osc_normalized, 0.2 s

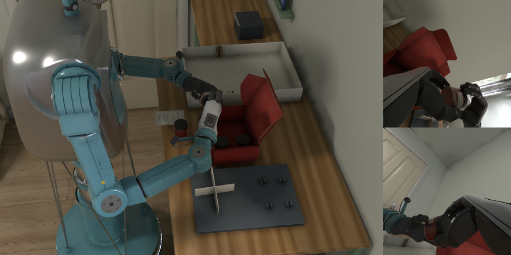R 416 -37 1037, 17 89 -42, 42 32 85, 46, tips 15 13 124, 21 74 125, 4 74 125. L 414 -3 1018, -3 -96 27, -93 12 34, 57, tips 15 -10 125, 21 -82 125, 4 -83 125. Base. Camera 206 -1073 2049, 10 68 -73, 99 -13 1

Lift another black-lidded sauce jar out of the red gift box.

[0.013, -0.048, 0.020, -0.017, -0.012, 0.000, 0.35, 0.000, 0.000, 0.000, 0.000, 0.000, 0.000, 0.000, 0.000, 0.000, -0.008, 0.035, -0.015, 0.000, 0.000, 0.000, -0.20, 0.000, 0.000, 0.000, 0.000, 0.000, 0.000, 0.000, 0.000, 0.000, 0.000, 0.000, 0.000]
